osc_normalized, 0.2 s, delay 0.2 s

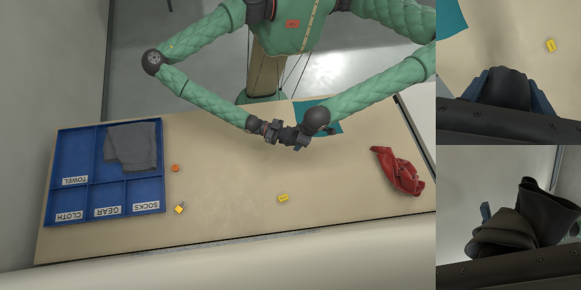R 735 -159 332, 53 83 18, -82 56 -15, 17. L 743 -141 307, 0 1 -100, 84 -54 0, 66. Base. Camera 1086 -523 1237, -37 3 -93, 13 99 -2

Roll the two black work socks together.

[0.007, 0.010, 0.005, 0.000, 0.000, 0.000, 0.67, 0.000, -0.003, 0.002, 0.000, 0.000, 0.000, -0.20, 0.000, 0.000, 0.000]
